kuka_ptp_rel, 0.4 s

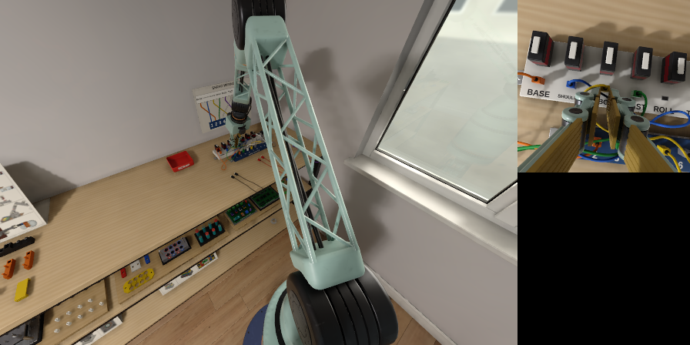R joints 21 51 90 19 21 -38, 949 -319 61, 34 -1 -94, 0 -100 1, 11. Torso joints 166. Base. Camera 46 160 752, 59 -44 -68, -60 -80 0

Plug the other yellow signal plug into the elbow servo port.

PTP_REL {A1 -0.02, A2 0.68, A3 0.00, A4 0.58, A5 -0.62, A6 -0.60}
GRIP(0.0)
